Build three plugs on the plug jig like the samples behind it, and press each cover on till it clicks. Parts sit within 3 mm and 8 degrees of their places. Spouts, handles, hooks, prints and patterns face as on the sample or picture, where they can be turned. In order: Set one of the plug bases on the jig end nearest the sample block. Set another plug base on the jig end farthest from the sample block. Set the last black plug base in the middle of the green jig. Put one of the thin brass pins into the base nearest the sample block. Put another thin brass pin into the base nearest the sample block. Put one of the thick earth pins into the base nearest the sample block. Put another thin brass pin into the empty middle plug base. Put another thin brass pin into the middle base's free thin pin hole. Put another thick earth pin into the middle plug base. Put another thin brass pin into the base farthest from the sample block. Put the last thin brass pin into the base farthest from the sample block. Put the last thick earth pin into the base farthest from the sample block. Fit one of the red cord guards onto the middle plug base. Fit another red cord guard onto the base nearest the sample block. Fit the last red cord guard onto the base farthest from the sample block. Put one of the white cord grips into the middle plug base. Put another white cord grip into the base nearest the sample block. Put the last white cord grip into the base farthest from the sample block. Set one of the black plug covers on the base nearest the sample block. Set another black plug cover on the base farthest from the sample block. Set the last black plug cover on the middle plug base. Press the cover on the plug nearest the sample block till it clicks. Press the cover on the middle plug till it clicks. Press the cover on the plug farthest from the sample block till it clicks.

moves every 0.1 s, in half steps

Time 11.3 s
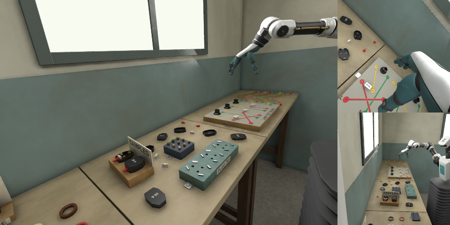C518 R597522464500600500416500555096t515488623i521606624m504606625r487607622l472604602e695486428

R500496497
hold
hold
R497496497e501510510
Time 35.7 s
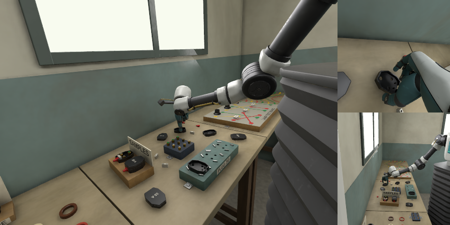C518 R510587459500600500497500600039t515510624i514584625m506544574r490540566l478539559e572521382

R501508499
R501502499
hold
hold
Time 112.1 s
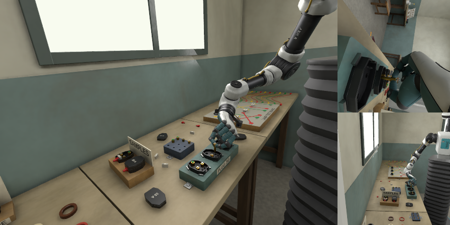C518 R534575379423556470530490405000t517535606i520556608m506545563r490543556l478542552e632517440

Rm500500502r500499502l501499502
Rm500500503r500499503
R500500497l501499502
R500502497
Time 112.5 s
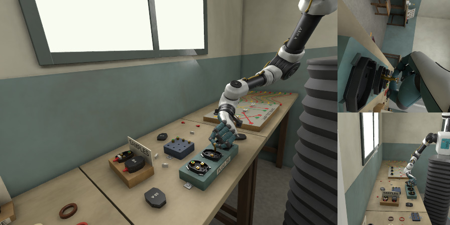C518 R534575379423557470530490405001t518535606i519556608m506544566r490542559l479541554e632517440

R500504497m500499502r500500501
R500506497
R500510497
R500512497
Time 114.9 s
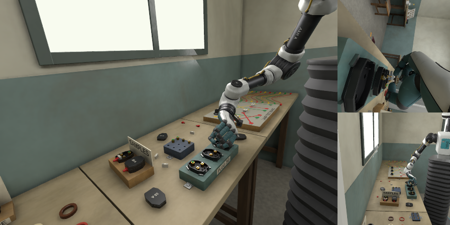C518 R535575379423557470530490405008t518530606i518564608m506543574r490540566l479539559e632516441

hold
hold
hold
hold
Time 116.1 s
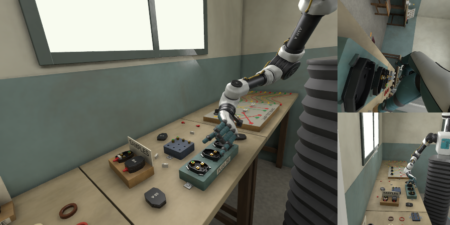C518 R535575379423557470530490405069t515488623i516601625m506543574r490540566l479539560e632516441

hold
hold
hold
hold
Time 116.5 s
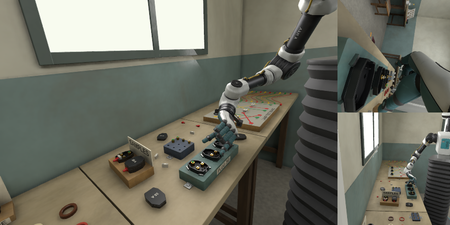C518 R535575379423557470530490405069t515488623i516601625m506543574r490540566l479539560e632516441

R493492501501502496500t500502500i500499500
R487486507503504492500t500511501i500489500
R477484514506508486500t500515501
R472486520507510482500t500514501i500493499
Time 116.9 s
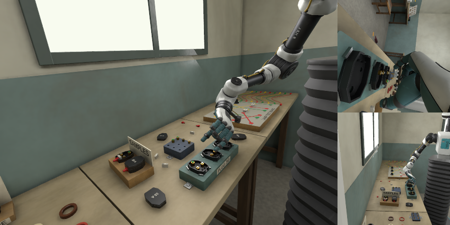C518 R532573382427563474526491404051t516501624i516590626m506543574r490540566l479539560e630516442

R464488524509514475500t499513500i499491499
R459490529509516472500t499512500i499488500
R454492534509518469500t500512500i500488500
R454494536509518469500t500511500i500488500
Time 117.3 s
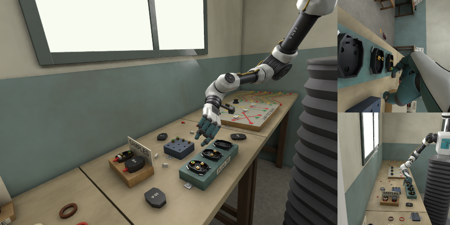C518 R524572389438577485514492401029t515516625i515577625m506543574r490540566l479539560e623516441

R454496536507518468500t500509500i500488500
R453498535506518466500t500509500i500489500
R453498535506518466500t500509500i500494500
R453498535504518468500t501504499i501493499
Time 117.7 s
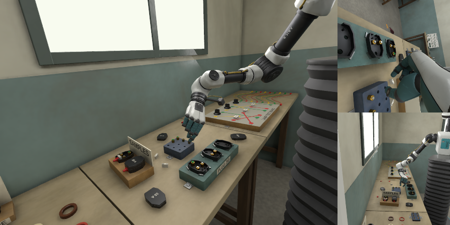C518 R515573397457590496500495400012t515527625i515565626m506543574r490540566l479539560e612517438

R456500535503518466500t502520493i504478492m500500498r500501498l500500498
R454502536502518467500t501507498i501493498m500501500r500500499l500500499
R453504538502516467500t501515496i501488496m500500498r500500498l500500498
R453504538502516467500t499492503i497513504m500500501r500500501l500500501
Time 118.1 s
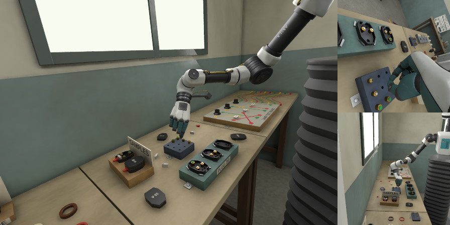C518 R507574405479598500487498401000t516540621i517552622m506544572r490540564l478539558e598517432

R453506535499518467500
R459510532499516470500
R469516525497512477500m500500501
R481522515499508484500
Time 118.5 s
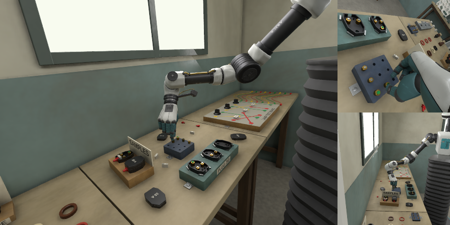C518 R499577411498600499477499403008t515530624i515564625m506544574r490540566l478539559e581513424

R493522507
R501518501
R503510500
hold
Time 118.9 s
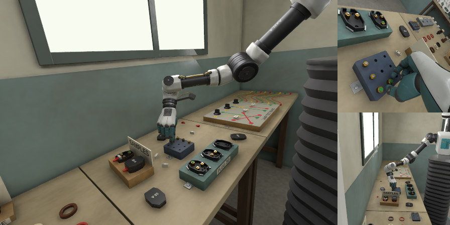C518 R499581412500600500476500403009t515530624i515564625m506544575r490540566l478539559e576512420

hold
hold
hold
R504496499
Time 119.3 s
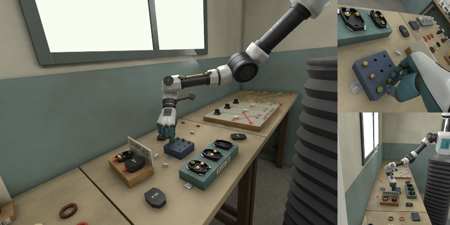C518 R498581412500600500476500403009t515530624i515564625m506544575r490540566l478539559e576512420

R506494500
hold
hold
R503496497
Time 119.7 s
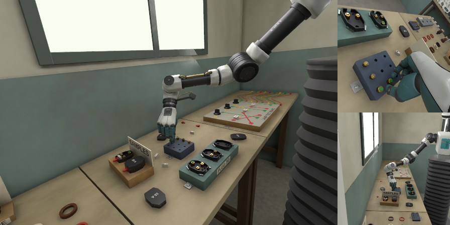C518 R499581412500600500476500403009t515530624i515564625m506544575r490540566l478539559e577512421

hold
hold
hold
hold
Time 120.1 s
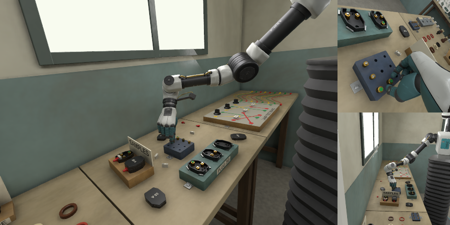C518 R499581412500600500476500403009t515530624i515564625m506544575r490540566l478539559e577512421

hold
hold
Ri500499500
Rt500504500i501496500
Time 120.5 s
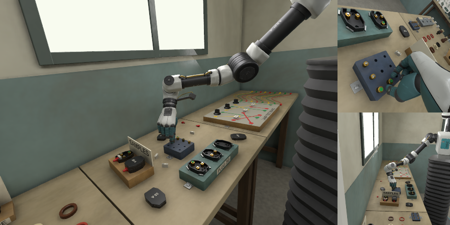C518 R499581412500600500476500403008t515530624i515563625m506544575r490540566l478539559e577512421

hold
Ri500496500
Rt500503500i500496500
Rt500503500i500496500
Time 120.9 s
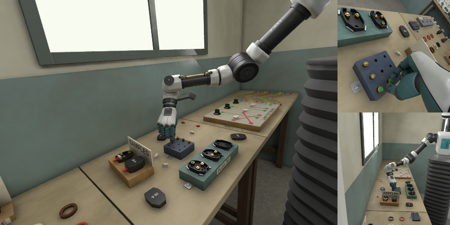C518 R499581412500600500476500403003t515533624i516559626m506544575r490540566l478539559e577512421

Rt500501500i500499500
Rt500505498i501494498m500500498r500500499l501500499
Rt501510497i502490496m500500497r500500497l501500497
Rt501512496i502488495m500500497
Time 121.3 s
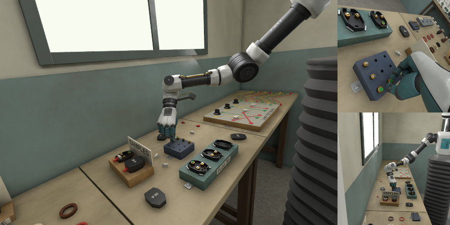C518 R499581412500600500476500403001t515534624i516557625m506544572r490540564l479539557e577512421

Rt501512496m500500497r500500497l501500497
R501482499i502489496m500500497r500500497
R503460497m500500497l500501498
R514442489m500500497r500500497l500500498
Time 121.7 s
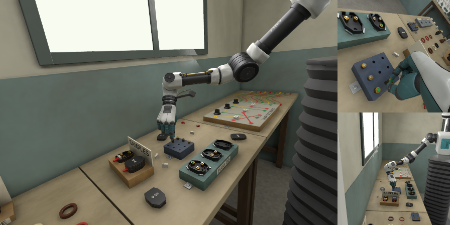C518 R499576412500600500476500403001t515535624i516557625m506544569r490540560l479540555e578512422

R533436471
R553446451m500500497r500501497l500501498
R570462431
R578480423499500499500m500500497l500501498
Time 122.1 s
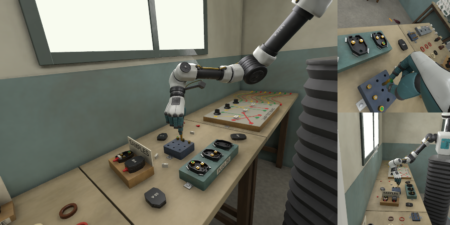C518 R510567402499600501476500403001t515535624i516557625m506544565r491541557l479541552e590516429

R578488420m500500497r499501499l500501499
R577494421
R574500424
R560508438t502511497m500501499r500501499l500501499
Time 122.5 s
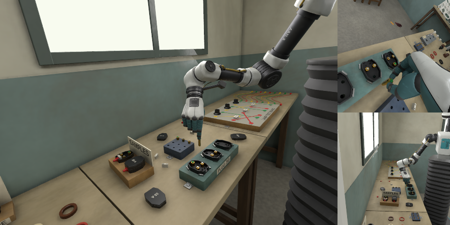C518 R525567386500600500476500403001t515535624i516557625m507544563r490542557l478541551e604522428

R540518458
R521518476
hold
hold
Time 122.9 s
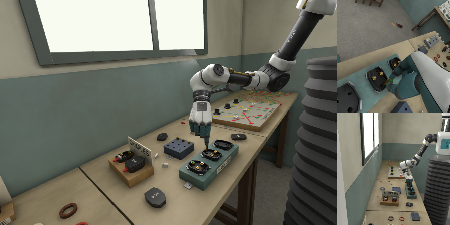C518 R529570382500600500476500403001t516535624i516557625m507545562r490543556l478542551e609526424

hold
R501498499
hold
R501500499
R500504500
R500508500
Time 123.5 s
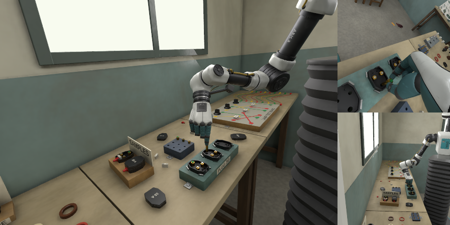C518 R529571383500600500476500403001t516535624i517557625m507545562r490543556l478542551e609526424

R501510499
R501518499
R501524499
R500522500
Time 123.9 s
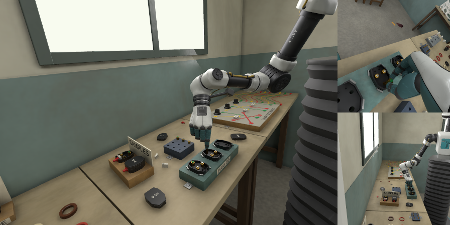C518 R529575383500600500476500403001t516535624i516557625m507545562r490543556l478542551e610527422

R499516499
hold
hold
hold
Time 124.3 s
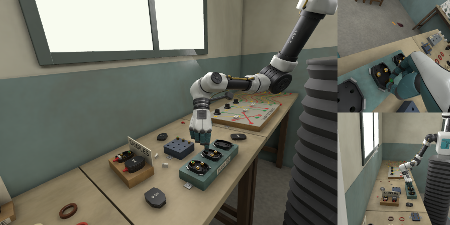C518 R529577383500600500476500403001t516535624i517557625m507545562r490543556l478542551e610527421

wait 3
R499498499
hold
hold
R501498499i501489496
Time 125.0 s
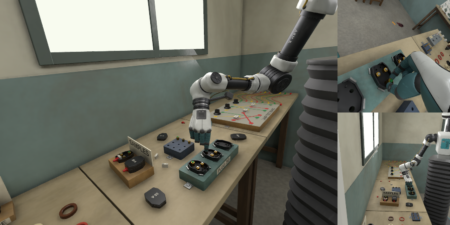C518 R529577383500600500476500403001t516535624i517557625m507545562r490543556l478542551e610527421

R501500499t501505499i501495499
Rt500499500i501500500
Rt500498500i500502500
R500494500t500496500i499504500
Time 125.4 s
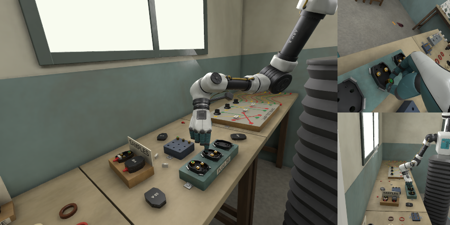C518 R529578383500600500476500403004t516533624i517559625m507545562r490543556l478542551e610527421

R494478508
R487466524t500498500i500503500m500500502r500499502l500499501
R471470554i500502500m500499507r500497503l501497503
R457488582t499499500i499502500m500499505r500498506l501498506
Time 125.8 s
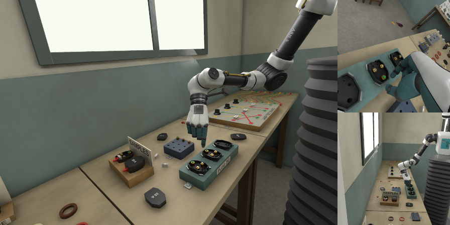C518 R526573388500600500476500403008t516530624i516563625m507544565r490541558l478541552e607524427

R448506596m500499507l500499503
R451520590m500500505r500500503l500500502
R468534559m500500505r500500502l500500502
R486540525r500500502
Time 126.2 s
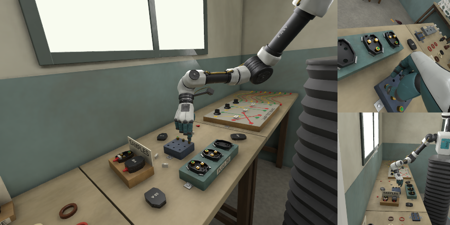C518 R517577406500600499476499403009t515530624i515564626m507544572r490540563l478540556e598517433

R497528506r500500502
R501508499r500500502l500500502
R501498499r500500502
hold
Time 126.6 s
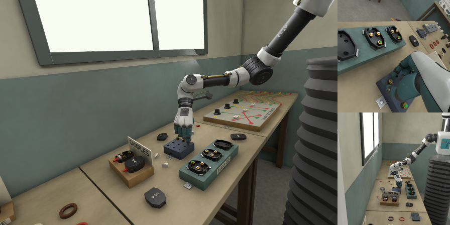C518 R516581406500600500476500403009t515530624i515564626m507544574r490540565l478540559e597518431

Rl501500501
Rt500504500i501495500l501499501
hold
Rt500504500i500494500
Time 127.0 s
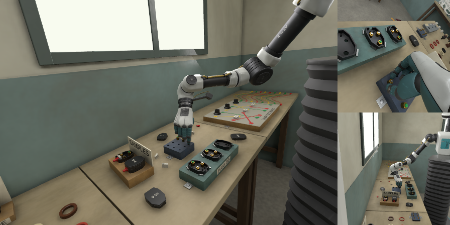C518 R516581407500600500476500403004t515533624i516560626m507544574r490540566l479539560e597518431

Rt500504500i500495500
Rt500504500i501494500
Rt500500499i500497500
Rt501505498i501494497r500500499l500500499
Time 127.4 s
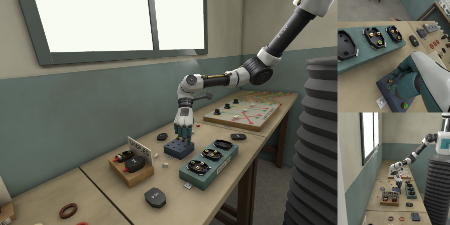C518 R516581406500600500476500403002t515534624i516557626m507544574r490540566l479539560e597518431

Rt501510497i502490496m500500497r500500497l500500497
Rt501513496i502488495l501500497
Rm500500497r500500497l501501497
R501484499m500500497r500500497l501501497
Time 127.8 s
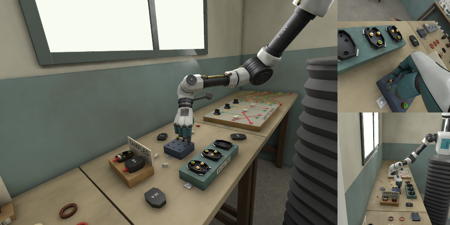C518 R516581406500600500476500403000t515535624i516556625m507544570r490540562l479539556e597518431

R501462499m500500497r500500497
R517446492m500500497r500500497l500500498
R547446476
R578456460m500500497r500501497l500500498
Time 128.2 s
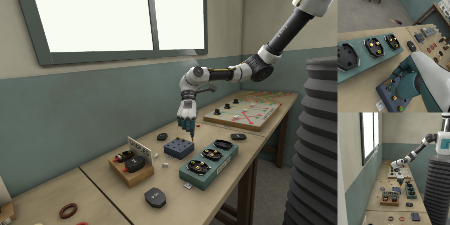C518 R522572404500600500476500403000t515535624i516556625m507544567r490540559l479540554e601515437

R595470451
R601484448m500500497l500501498
R598496448
R582506455m500501498r499501499l500501499
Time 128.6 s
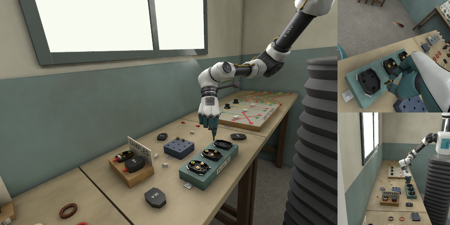C518 R542569394500600500476500403000t515535624i516556625m507544564r490541557l478541551e617512445

R555518468
R528520483
R510512493t502512497r500502499l500501500
hold
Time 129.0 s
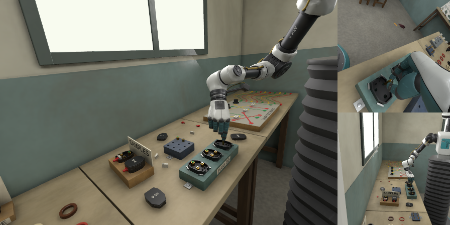C518 R547573391500600500476500403000t515535624i516556625m507545563r490542556l478542551e624515443

hold
hold
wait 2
R499498496
hold
